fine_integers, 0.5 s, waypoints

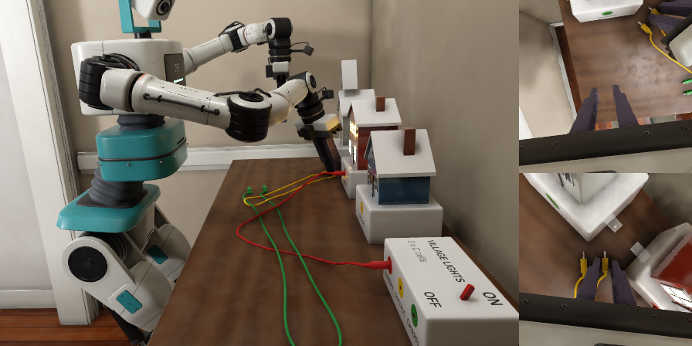R 557 23 21, 35 13 -93, 59 -80 11, 21. L 417 179 151, 0 0 -100, 0 -100 0, 28. Base. Camera 414 -1113 352, -6 96 -28, 100 4 -5
55722,2254,2056,-29154,-9894,-5929,2146,41662,17942,15145,31391,30,-39,2802,0,0,0

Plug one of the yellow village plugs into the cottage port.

55753,2197,1657,-29137,-9929,-5940,46,41675,17946,15148,31392,31,-39,2802,10,2,2
